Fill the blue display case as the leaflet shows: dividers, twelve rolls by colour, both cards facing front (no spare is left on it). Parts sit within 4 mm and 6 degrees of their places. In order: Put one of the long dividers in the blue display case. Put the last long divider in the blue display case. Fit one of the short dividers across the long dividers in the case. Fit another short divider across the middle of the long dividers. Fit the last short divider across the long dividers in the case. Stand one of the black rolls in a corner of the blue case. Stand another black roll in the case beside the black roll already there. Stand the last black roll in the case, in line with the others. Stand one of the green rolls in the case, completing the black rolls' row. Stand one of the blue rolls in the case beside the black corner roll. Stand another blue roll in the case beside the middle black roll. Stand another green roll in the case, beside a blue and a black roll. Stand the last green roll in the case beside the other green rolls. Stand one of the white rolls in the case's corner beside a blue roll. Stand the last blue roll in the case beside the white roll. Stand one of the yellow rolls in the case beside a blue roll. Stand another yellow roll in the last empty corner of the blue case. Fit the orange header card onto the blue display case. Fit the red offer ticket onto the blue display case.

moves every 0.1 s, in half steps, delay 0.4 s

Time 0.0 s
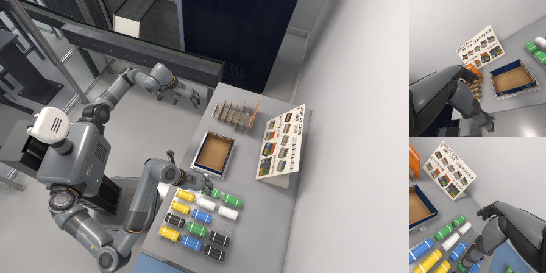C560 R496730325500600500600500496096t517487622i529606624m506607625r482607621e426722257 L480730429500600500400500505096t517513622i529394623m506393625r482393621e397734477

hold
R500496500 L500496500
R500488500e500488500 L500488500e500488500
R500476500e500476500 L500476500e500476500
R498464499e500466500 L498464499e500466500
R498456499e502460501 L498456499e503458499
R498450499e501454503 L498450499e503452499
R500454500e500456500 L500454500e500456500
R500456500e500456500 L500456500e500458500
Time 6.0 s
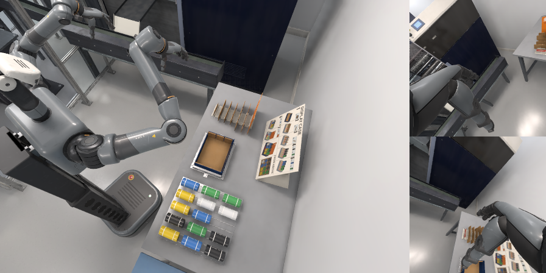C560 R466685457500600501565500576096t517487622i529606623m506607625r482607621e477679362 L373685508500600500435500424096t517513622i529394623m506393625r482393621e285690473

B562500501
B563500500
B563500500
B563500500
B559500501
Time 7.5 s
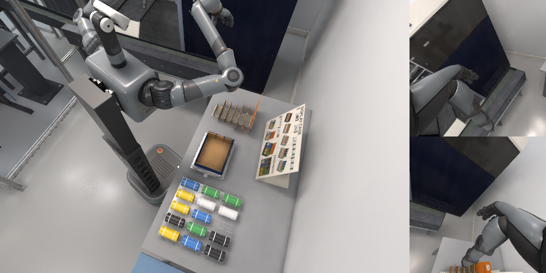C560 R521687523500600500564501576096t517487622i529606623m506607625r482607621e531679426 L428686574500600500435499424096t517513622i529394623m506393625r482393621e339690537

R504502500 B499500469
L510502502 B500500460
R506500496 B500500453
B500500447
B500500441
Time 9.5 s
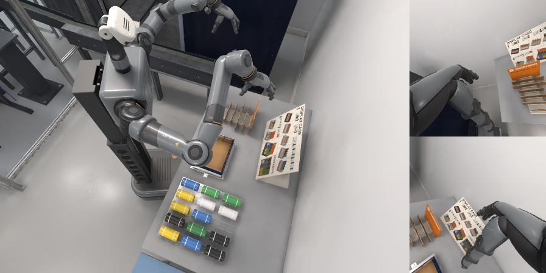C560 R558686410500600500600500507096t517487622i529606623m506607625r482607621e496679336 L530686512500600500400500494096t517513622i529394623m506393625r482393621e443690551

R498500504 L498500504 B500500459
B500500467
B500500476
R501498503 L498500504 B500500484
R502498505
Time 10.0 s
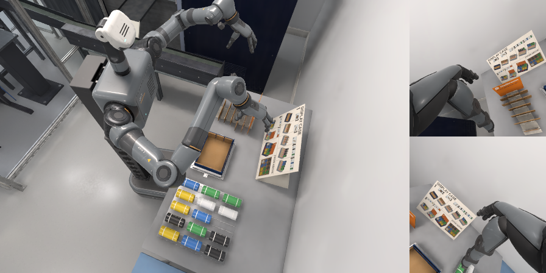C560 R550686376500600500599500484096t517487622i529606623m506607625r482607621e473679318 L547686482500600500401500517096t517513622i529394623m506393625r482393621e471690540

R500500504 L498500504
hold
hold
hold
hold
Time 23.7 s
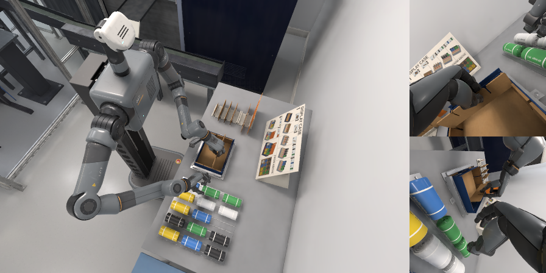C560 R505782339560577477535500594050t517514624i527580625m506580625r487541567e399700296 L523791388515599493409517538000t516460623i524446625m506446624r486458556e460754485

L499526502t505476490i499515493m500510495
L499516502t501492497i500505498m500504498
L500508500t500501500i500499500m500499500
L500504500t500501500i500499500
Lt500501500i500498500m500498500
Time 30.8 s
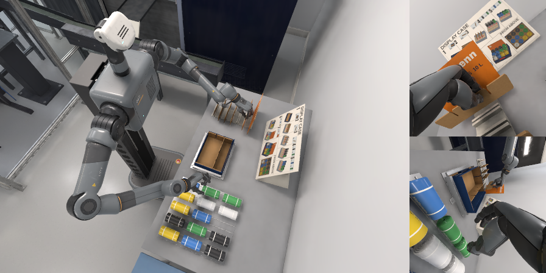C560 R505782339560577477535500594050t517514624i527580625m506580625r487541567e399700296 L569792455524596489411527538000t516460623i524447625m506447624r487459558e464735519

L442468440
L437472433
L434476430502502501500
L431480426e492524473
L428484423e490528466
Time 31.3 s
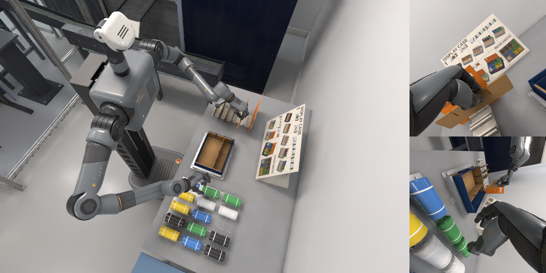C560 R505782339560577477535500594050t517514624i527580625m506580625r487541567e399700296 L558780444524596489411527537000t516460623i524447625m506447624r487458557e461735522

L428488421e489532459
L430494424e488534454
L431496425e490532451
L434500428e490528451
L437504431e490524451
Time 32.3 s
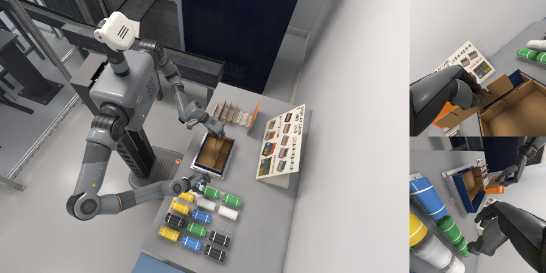C560 R505782339560577477535500594050t517514624i527580625m506580625r487541567e399700296 L521773404524596489411526538000t516460623i524447625m506447624r487458557e453751502

L487524484
L492524493
L498520499
L501516503
L500508500
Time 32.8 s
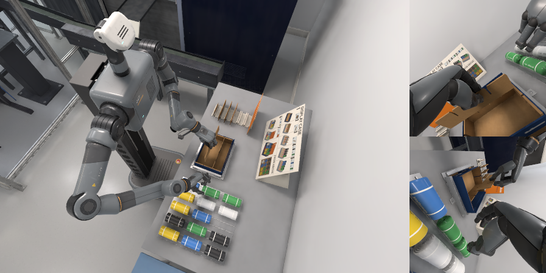C560 R504782339560577477535500594050t517514624i527580625m506580625r487541567e399700296 L511778393524597490411526538000t516460623i524447625m506447624r486457556e450754492

L500504500
hold
hold
hold
L499502502495498511500e505498504
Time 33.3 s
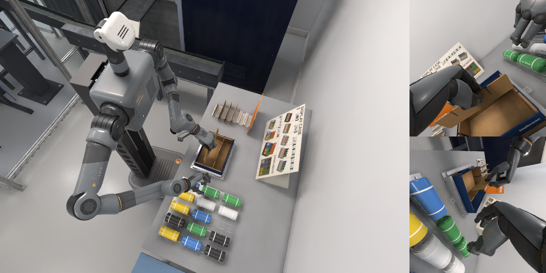C560 R505782339560577477535500594050t517514624i527580625m506580625r487541567e399700296 L511782393524597490411526538000t516460623i524447625m506447624r486457556e449755492

L498504504489496521500
L500506504491498516500
L499510502
L500510500
L500506500
Lt507469484i498520491
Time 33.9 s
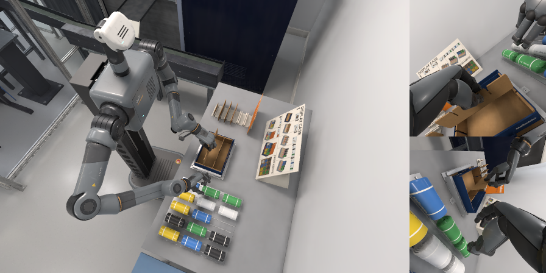C560 R505782339560577477535500594050t517514624i527580625m506580625r487541567e399700296 L510783393516598486409520536000t516460623i524447625m506447624r486457556e449754493

hold
hold
L500504500
L501510503
L501508503
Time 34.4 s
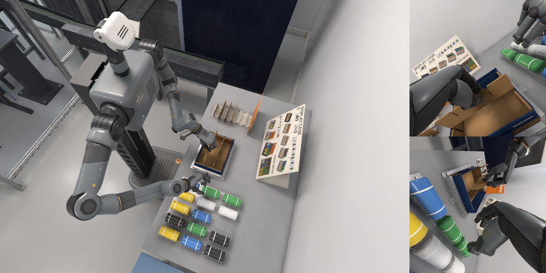C560 R504782339560577477535500594050t517514624i527580625m506580625r487541567e399700296 L510785393514598485408519536000t517460623i524447625m506447624r486457556e449754493

L499506502
L500506500
L500506500
L500508500
L500510500
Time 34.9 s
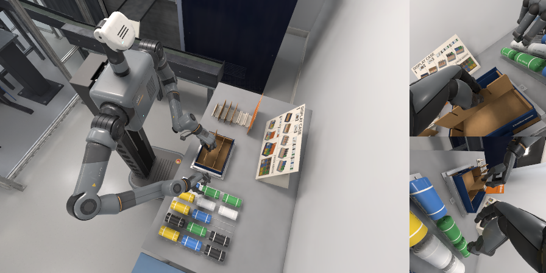C560 R505782339560577477535500594050t517514624i527580625m506580625r487541567e399700296 L510786393514598485409519536000t517460623i524447625m506447623r486457556e448754493

L502508501
L502506501
L500506500
L501504498
L500504500
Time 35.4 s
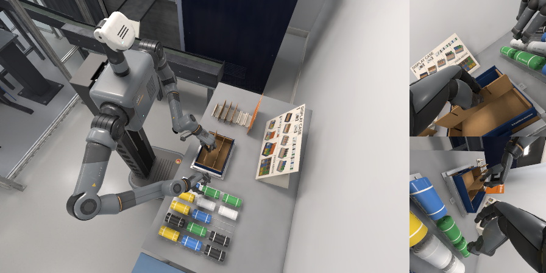C560 R505782339560577477535500594050t517514624i527580625m506580625r487541567e399700296 L510788393514598485409519536000t517460623i524447625m506447623r486457556e448754493

L497506501
L496506498505498498500i498520490m500512493
L498506495510498497500
hold
hold
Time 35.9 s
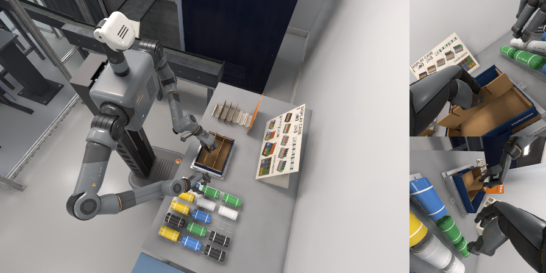C560 R504782339560577477535500594050t517514624i527580625m506580625r487541567e399700296 L511789393514598485409519536000t517460623i524447625m506447623r486457556e448754493

hold
hold
L500488500
L501472498503500499500
L500466496512500496500
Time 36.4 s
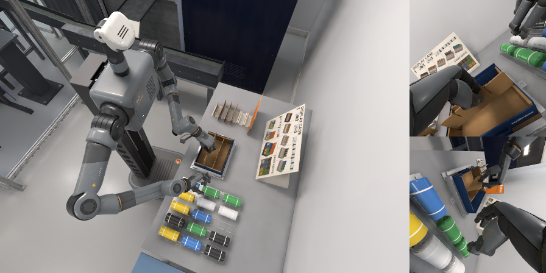C560 R505782339560577477535500594050t517514624i527580625m506580625r487541567e399700296 L510790393515598489408518536000t517460623i524447625m506447624r486457556e448755492

L497468492519500497500
L499484493514500497500
L501502498
L499508502
L499506502
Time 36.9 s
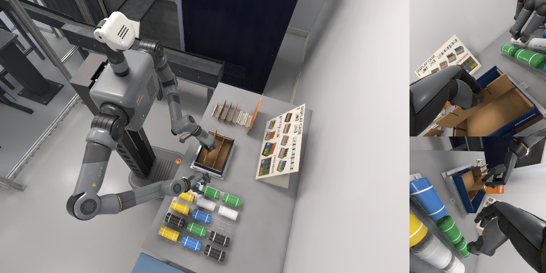C560 R505782339560577477535500594050t517514624i527580625m506580625r487541567e399700296 L510785393517598494409517537000t517460623i524447625m506447624r486457556e449755490

hold
hold
hold
L500494504487502505500e499496519
L501490509477502508500
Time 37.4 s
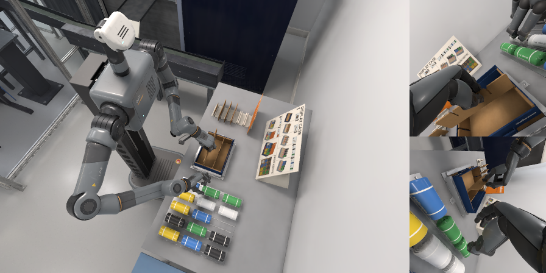C560 R504782339560577477535500594050t517514624i527580625m506580625r487541567e399700296 L510785392517598499409517537000t517460623i524447625m506447624r486457556e450755487

L501496509484502507500
L500506504495500502500
L500508500
L499506497
hold
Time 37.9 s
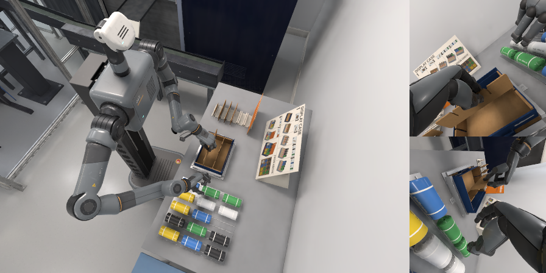C560 R505782339560577477535500594050t517514624i527580625m506580625r487541567e399700296 L510784393514598489408517537000t517460623i524447625m506447624r486457556e450755491

hold
hold
L502506501
L502510501
L500508500
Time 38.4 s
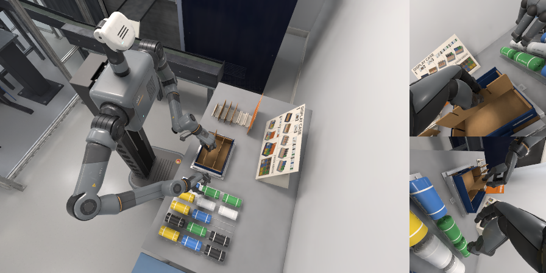C560 R505782339560577477535500594050t517514624i527580625m506580625r487541567e399700296 L510785393513598488408517536000t517460623i524447625m506447624r486457556e449755492

L500506500
L500506500m500511494
L500506500
L500506500
L500506500
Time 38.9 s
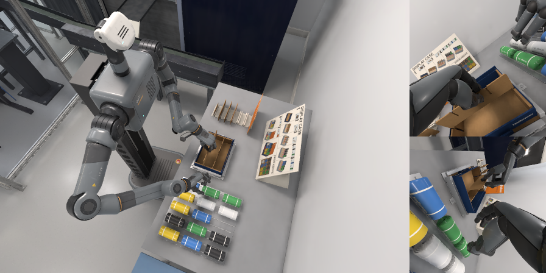C560 R505782339560577477535500594050t517514624i527580625m506580625r487541567e399700296 L510787393513598488408517536000t517460623i524447625m506447624r486457556e449755492

L500506500
L500506500
L502504501
L502504501
L500504500
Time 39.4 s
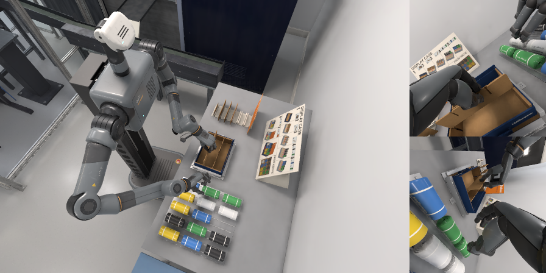C560 R505782339560577477535500594050t517514624i527580625m506580625r487541567e399700296 L510788393513598488408517536000t517460623i524447625m506447624r486457556e448755492

L497504501
L498504499503500499500
L499506497505500498500
hold
L499502497
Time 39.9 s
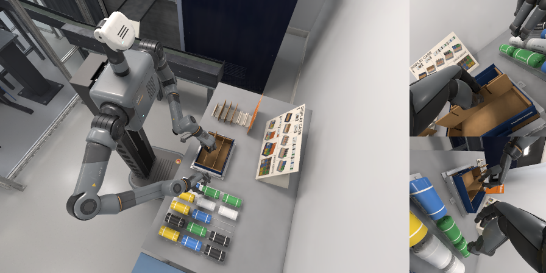C560 R505782339560577477535500594050t517514624i527580625m506580625r487541567e399700296 L510790393513598488408517536000t517460623i524447625m506447624r486457556e448755492

hold
L500500500
L500502500
L500510500
L500518500502500501500
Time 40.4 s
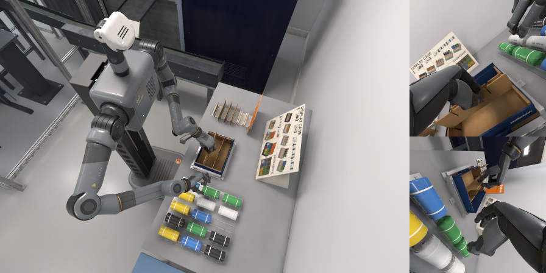C560 R505782339560577477535500594050t517514624i527580625m506580625r487541567e399700296 L510791392514599490408517537000t517460623i524447625m506447624r486457556e448755491

L500530500
L500538500e502500501
L500534500e501500503
L501524503t504476490i499516493m500508496
L500516500t501492497i500506498m500503499
L500510500t500501500i500499500m500499500
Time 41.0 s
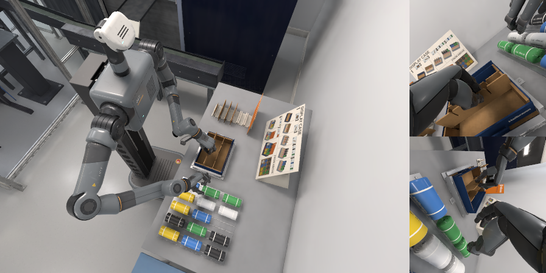C560 R505782339560577477535500594050t517514624i527580625m506580625r487541567e399700296 L510795392514599491408516537000t517460623i524447625m506447624r486457556e448755490

Lt500501500i500499500m500499500
Lt500501500i500498500m500498500
Lt500501500i500498500m500498500
Lt500505500i501491501m500494500r500501502
Lt500508499i501491499m500492500r500501505
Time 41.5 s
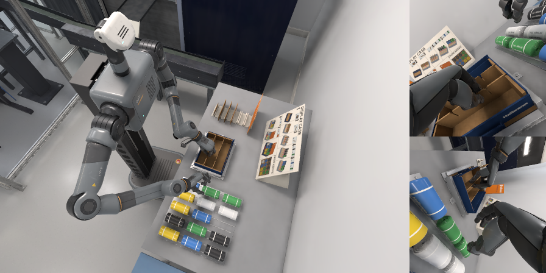C560 R505782339560577477535500594050t517514624i527580625m506580625r487541567e399700296 L510801392514599491408516537000t517462624i524446625m506446624r486457556e448755490

Lt500506500i501494499m500494500r500501506
Lt500503500r500501505
Lr500501505
L500502500r500501504
Lr500501503
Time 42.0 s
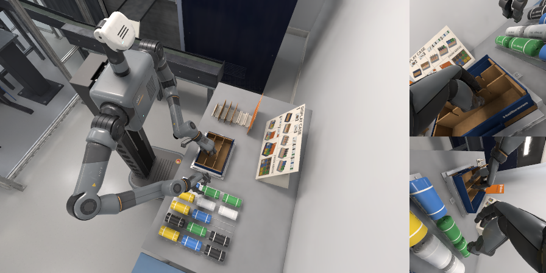C560 R505782339560577477535500594050t517514624i527580625m506580625r487541567e399700296 L510801392514599491408516537011t517467624i525439626m506440624r487458558e448755490

L500498500
L500490500r500500501
L500470500r500500501
L499452502
L501450507
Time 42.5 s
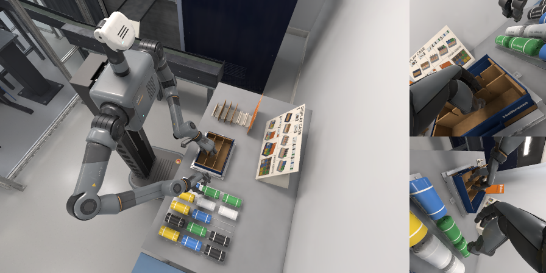C560 R505782339560577477535500594050t517514624i527580625m506580625r487541567e399700296 L510802392514599491408516537017t517470624i525437625m506437624r487459566e448755490

L502456516e507496514
L505462530e505492524
L510466545501500503500e502490533
L513470559e497486544
L515472569502500501500e496480552
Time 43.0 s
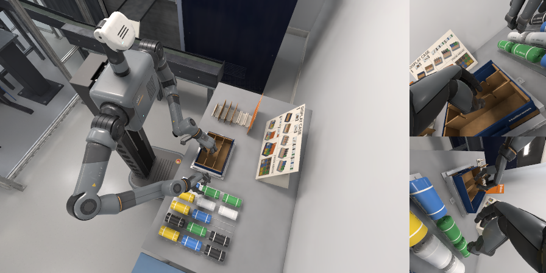C560 R505782339560577477535500594050t517514624i527580625m506580625r487541567e399700296 L510793393514599491408516537017t517470624i525437625m506437624r487460567e448755491

L518476578502498501500e493474560
L521480586504500502500
L522484593
L525486599502500501500
L523492602501498503500
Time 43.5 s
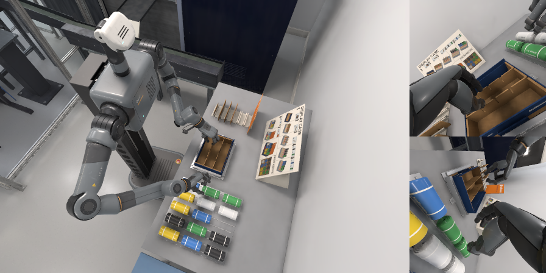C560 R505782339560577477535500594050t517514624i527580625m506580625r487541567e399700296 L513784406513599492408515537017t517470624i525437625m506437624r487460567e448752502

L523496602
L526498601502500501500e483434569
L526502599504500502500e488430562
L526506595
L526510590502500501500
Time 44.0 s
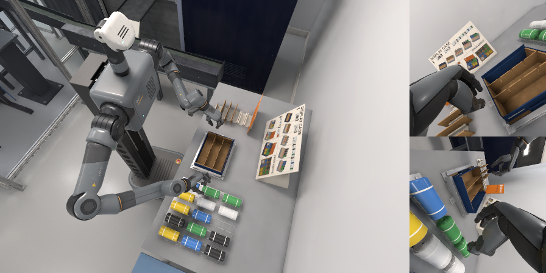C560 R505782339560577477535500594050t517514624i527580625m506580625r487541567e399700296 L519780433511599493408513537017t517470624i525437625m506437624r487460567e443740521

L526516584502500501500
L524520574502500501500
L522524563
L522528552502500501500
L519534538
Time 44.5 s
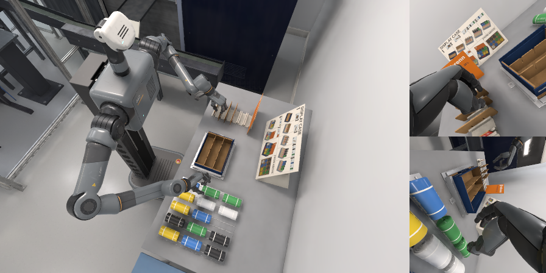C560 R505782339560577477535500594050t517514624i527580625m506580625r487541567e399700296 L526781459510599495408511537017t517470624i525437625m506437624r487460567e438723537

L517534522502498501500
L509530510
L503522503
L500514500
L500508500
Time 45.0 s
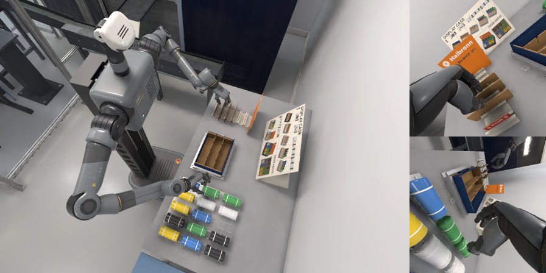C560 R505782339560577477535500594050t517514624i527580625m506580625r487541567e399700296 L532789475509600496408509537017t517470624i525437625m506437624r487460567e438716540

L500504500
hold
hold
L502514501
L502528501
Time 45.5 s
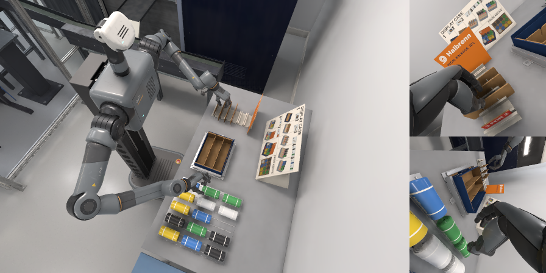C560 R504782339560577477535500594050t517514624i527580625m506580625r487541567e399700296 L533794477508600497407509537017t517470624i525437625m506437624r487460567e439720538

L502532501
L502530501t500497500i500502500m500502501
L500524500t500495500i500505500m500504501
L498518499t500495500m500504500
L500510500t500495500i500505500m500506500
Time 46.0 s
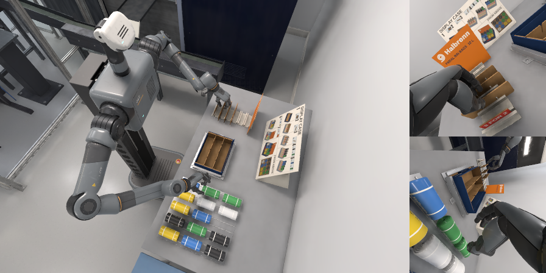C560 R504782339560577477535500594050t517514624i527580625m506580625r487541567e399700296 L533797477508600497407509537017t517470624i525437625m506437624r487460567e439722537

L500504500t500495500i500505500m500506500
Lt500495500i500505500m500505500
L500500500t500495500i499505500m500505500
Lt501494498i500503499m500503498
Lt503482492i499508496m500509495r500500497
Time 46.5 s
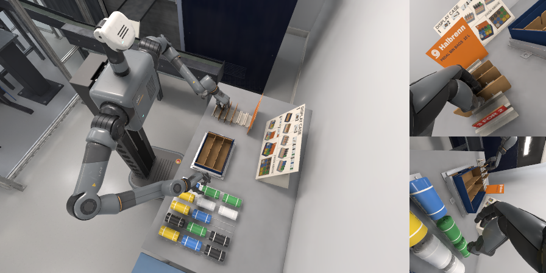C560 R504782339560577477535500594050t517514624i527580625m506580625r487541567e399700296 L534803477508600497407509537007t517465624i525441625m506441625r487460567e438726535

Lt504471485i499513493m500514491
Lt505469484i499515493m500515491r500500497
L500498500i499515493r500500497
L500490500r500500497
L500482500r500500497
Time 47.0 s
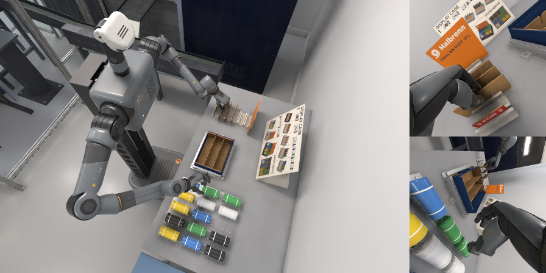C560 R504782339560577477535500594050t517514624i527580625m506580625r487541567e399700296 L533803477508600497407509537000t517461624i524446625m506446625r487460566e438726535

L500470500499500502500r500500497
L499456497
L496450494500504500500r500499497e512460522
L495448487500510500500
L492452473500522500500
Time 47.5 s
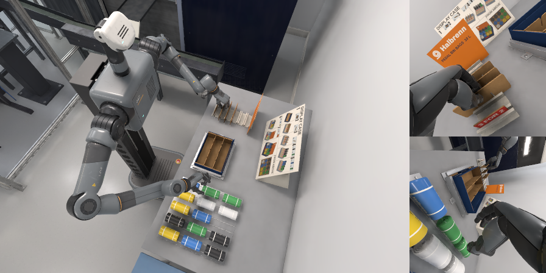C560 R505782339560577477535500594050t517514624i527580625m506580625r487541567e399700296 L534802477509600497408509537000t516460623i524446624m506446624r487460561e438724536

L489456459500532500500r500499499
L486460445500538500500
L486462434500538500500
L483466424500538500500
L482472417499538502500
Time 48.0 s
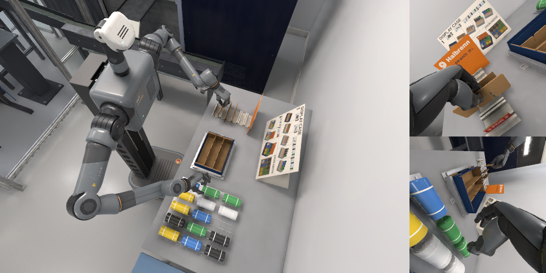C560 R504782339560577477535500594050t517514624i527580625m506580625r487541567e399700296 L532789474508600496411509545000t516459623i524446624m506447624r487459557e442713541

L481476410499538502500
L481478404500538500500
L481482397500538500500
L480484395499538502500
L480488395497538501500
